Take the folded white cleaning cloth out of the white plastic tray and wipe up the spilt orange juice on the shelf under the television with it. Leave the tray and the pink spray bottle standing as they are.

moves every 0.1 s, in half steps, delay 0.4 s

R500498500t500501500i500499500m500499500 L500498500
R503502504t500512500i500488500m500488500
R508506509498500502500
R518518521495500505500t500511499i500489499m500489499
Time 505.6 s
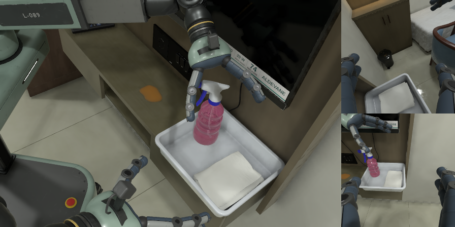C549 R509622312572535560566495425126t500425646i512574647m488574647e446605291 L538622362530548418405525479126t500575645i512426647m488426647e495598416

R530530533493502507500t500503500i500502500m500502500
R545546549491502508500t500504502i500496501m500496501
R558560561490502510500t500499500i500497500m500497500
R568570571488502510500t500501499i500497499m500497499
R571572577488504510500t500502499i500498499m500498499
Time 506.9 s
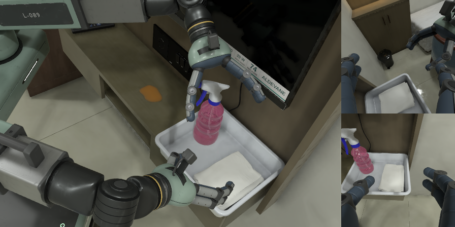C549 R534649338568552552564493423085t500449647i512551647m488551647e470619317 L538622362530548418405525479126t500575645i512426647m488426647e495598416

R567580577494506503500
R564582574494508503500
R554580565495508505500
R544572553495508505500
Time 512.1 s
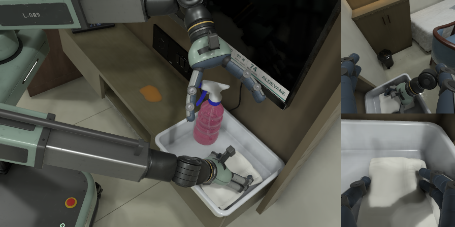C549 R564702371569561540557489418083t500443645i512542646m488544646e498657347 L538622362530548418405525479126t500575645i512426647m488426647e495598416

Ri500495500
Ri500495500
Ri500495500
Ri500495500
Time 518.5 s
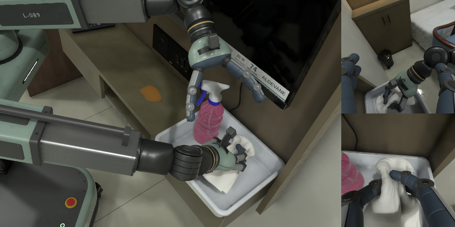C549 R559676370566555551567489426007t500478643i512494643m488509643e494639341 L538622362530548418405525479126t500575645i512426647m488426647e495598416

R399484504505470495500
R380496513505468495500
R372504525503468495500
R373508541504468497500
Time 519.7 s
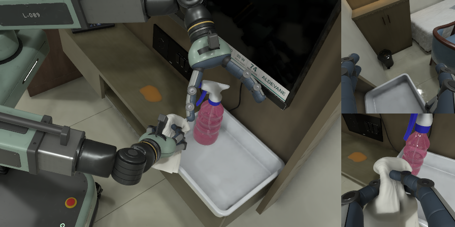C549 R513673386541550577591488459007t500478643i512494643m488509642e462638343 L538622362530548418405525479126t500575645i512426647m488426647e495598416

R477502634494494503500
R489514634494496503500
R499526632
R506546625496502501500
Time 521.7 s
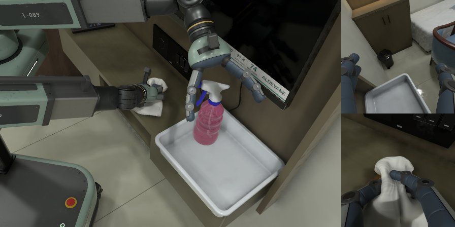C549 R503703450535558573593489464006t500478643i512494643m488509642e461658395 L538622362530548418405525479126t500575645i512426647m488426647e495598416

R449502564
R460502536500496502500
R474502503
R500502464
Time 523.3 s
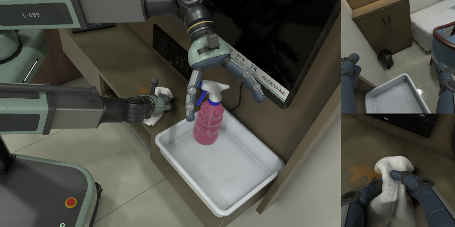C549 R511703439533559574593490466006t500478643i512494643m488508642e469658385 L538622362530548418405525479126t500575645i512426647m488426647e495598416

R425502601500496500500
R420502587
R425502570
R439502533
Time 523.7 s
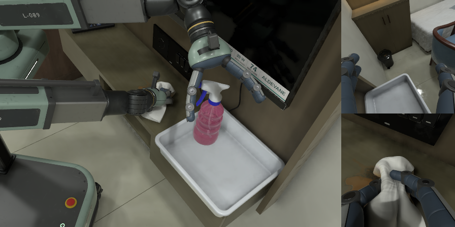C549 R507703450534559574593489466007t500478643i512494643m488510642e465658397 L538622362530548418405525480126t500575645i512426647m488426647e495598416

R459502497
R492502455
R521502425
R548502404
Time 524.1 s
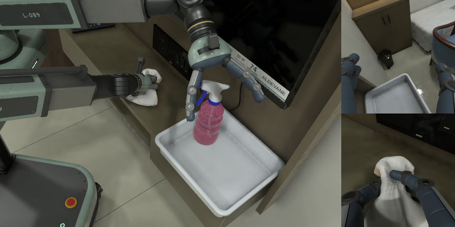C549 R495703464533559574594489467007t500479643i512494643m488511643e455658406 L538622362530548418405525479126t500575645i512426647m488426647e495598416

R565502397500502500500m500495498
R575502399
R579502409500502500500
R575502434
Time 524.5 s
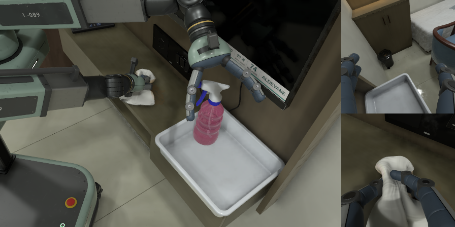C549 R494703457533559574594489467006t500478643i512494643m488509642e455658398 L538622362530548418405525479126t500575645i512426647m488426647e495598416

R562502462
R537502503
R511502539
R479500573
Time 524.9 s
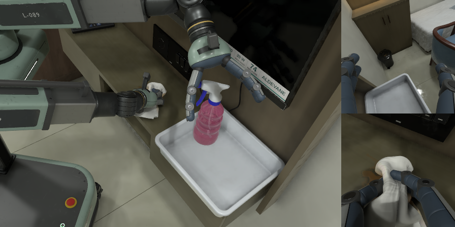C549 R506703441533558574594489466006t500478643i512494643m488508642e466658386 L538622362530548418405525479126t500575645i512426647m488426647e495598416

R454502594
R438502605500498500500
R430502606
R426502607500496500500
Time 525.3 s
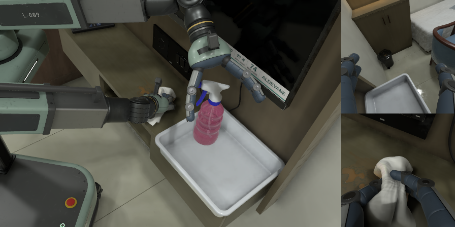C549 R512703442534558574593489466006t500478643i512494643m488508642e469658389 L538622362530548418405525480126t500575645i512426647m488426647e495598416

R426502609
R428502608500496502500
R428502608
R431502604
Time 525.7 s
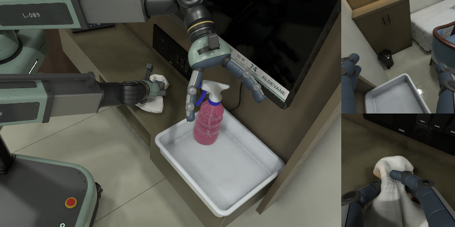C549 R502703459534559574594489466006t500479643i512494643m488510642e460658404 L538622362530548418405525479126t500575645i512426647m488426647e495598416

R434502595
R446502575500496500500
R462502551
R479502528
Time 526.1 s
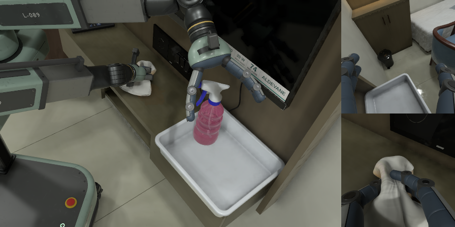C549 R489703477532559574594489468007t500479643i512494643m488510642e451658418 L538622362530548418405525479126t500575645i512426647m488426647e495598416

hold
hold
R498502502500500502500
hold
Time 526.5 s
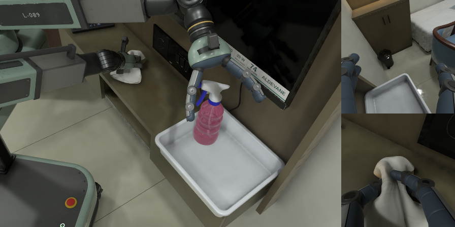C549 R481703489532559574594489469006t500479643i512494643m488510642e446658427 L538622362530548418405525479126t500575645i512426647m488426647e495598416

hold
R498498502t500516494i500488494
R498496502t500501502i500507504m500509505
R498494502t500471507i500548510m500536509
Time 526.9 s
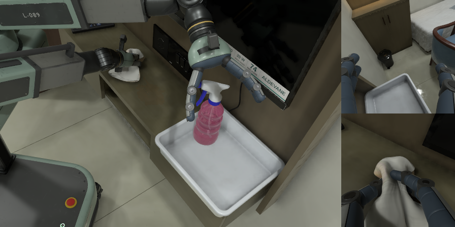C549 R481703490532559575594489469007t500479643i512494643m488510642e446658427 L538622362530548418405525479126t500575645i512426647m488426647e495598416

R500492500t500452504i500569505m500558505
R502490500t500453500i500566500m500552501
R502486498t500470495i500553489m500541492
R501480496t500486496i500541484m500518495
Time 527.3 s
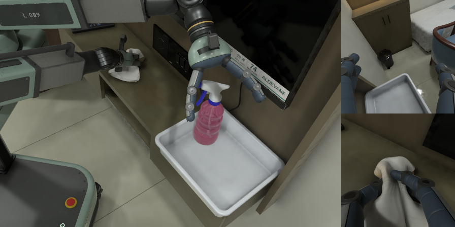C549 R480703490531559575594489469011t500478645i512498646m488513645e446658427 L538622362530548418405525479126t500575645i512426647m488426647e495598416

R503472491i500522490m500507498
R508458474502500500500i500500499m500499500
R512448455i500490505m500498501
R516442430502502500500i500489505
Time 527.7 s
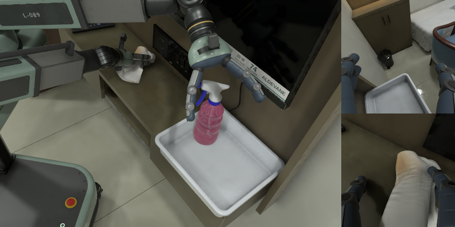C549 R480701490531559575594489469126t500428647i512572648m488572647e446656427 L538622362530548418405525479126t500575645i512426647m488426647e495598416

R521440411
R522442398502504500500t500501500
R524442394i500498501
R522442395502504498500
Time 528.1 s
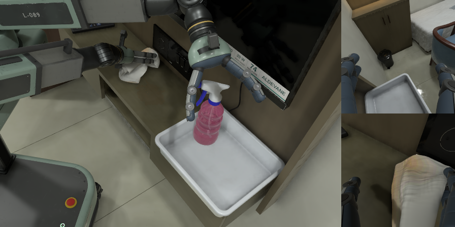C549 R482694485531558575594490469126t500424646i512579644m488574646e446650421 L538622362530548418405525479126t500575645i512426647m488426647e495598416

R520442397500504500500
R518444407500504500500
R515448422498504500500
R510458443498504500500
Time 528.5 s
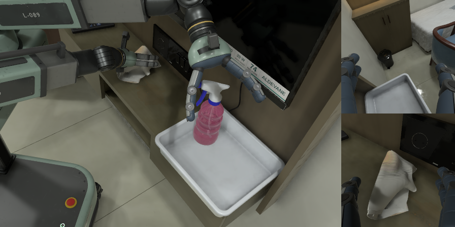C549 R486684468533558575594490467126t500425646i512575646m488575647e447642405 L538622362530548418405525479126t500575645i512426647m488426647e495598416

R505470462
R505484481
hold
hold
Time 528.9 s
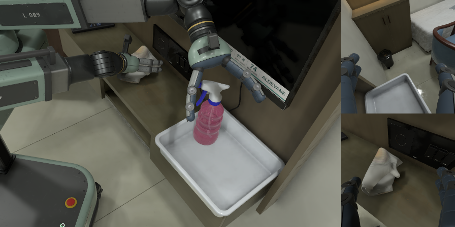C549 R489674452535558574593489465126t500425646i512574647m488574647e447634393 L538622362530548418405525479126t500575645i512426647m488426647e495598416

hold
hold
hold
hold
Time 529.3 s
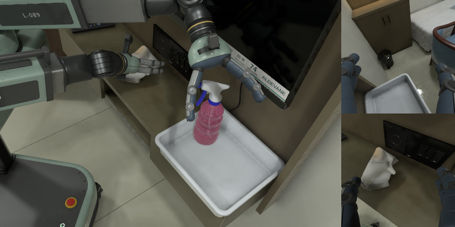C549 R489672449535558573593489464126t500425646i512574647m488574647e447633391 L538622362530548418405525479126t500575645i512426647m488426647e495598416

hold
hold
hold
hold
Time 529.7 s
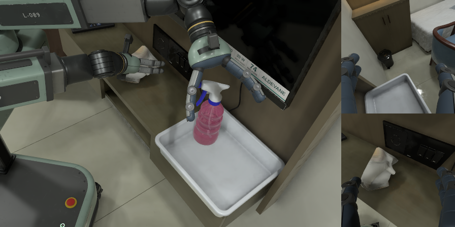C549 R489672449535558573593489464126t500425646i512574647m488574647e447633391 L538622362530548418405525479126t500575645i512426647m488426647e495598416

hold
hold
hold
hold
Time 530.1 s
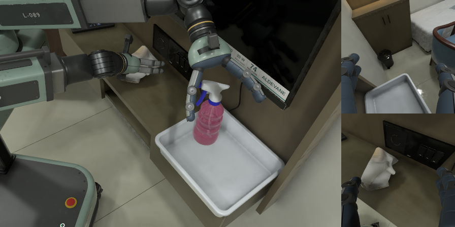C549 R489672449535558573593489464126t500425646i512574647m488574647e447633391 L538622362530548418405525479126t500575645i512426647m488426647e495598416

hold
hold
hold
hold
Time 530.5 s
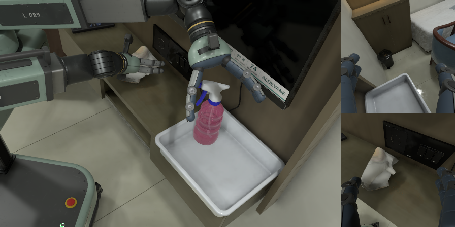C549 R489672449535558573593489464126t500425646i512574647m488574647e447633391 L538622362530548418405525479126t500575645i512426647m488426647e495598416

hold
hold
hold
hold
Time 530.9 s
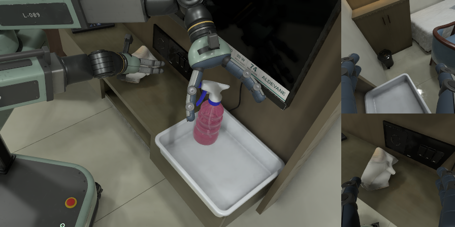C549 R489672449535558573593489464126t500425646i512574647m488574647e447633391 L538622362530548418405525479126t500575645i512426647m488426647e495598416

done
